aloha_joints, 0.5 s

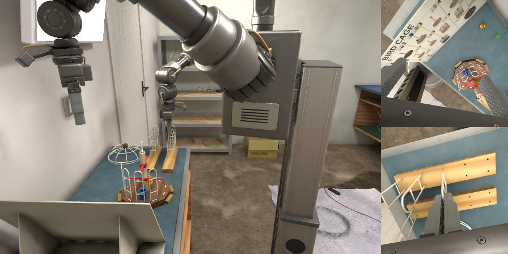R joints 95 37 -120 107 -63 -4 143, 483 -283 1003, 0 0 -100, -26 96 0, 3. L joints 140 43 -129 115 -74 31 -160, 461 340 1285, 0 0 -100, 72 -70 0, 110. Torso joints 897. Base. Camera 23 800 1451, 29 -90 -34, -95 -30 -1
[2.451, 0.744, -2.248, 2.005, -1.294, 0.543, -2.790, 1.00, 1.659, 0.650, -2.089, 1.874, -1.108, -0.069, 2.494, 0.02, 0.897, 0.000, 0.000, 0.000]

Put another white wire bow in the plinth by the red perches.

[2.449, 0.745, -2.249, 2.004, -1.292, 0.540, -2.791, 1.00, 1.791, 0.567, -2.005, 2.066, -1.208, 0.014, 2.512, 0.00, 0.898, 0.000, 0.000, 0.000]
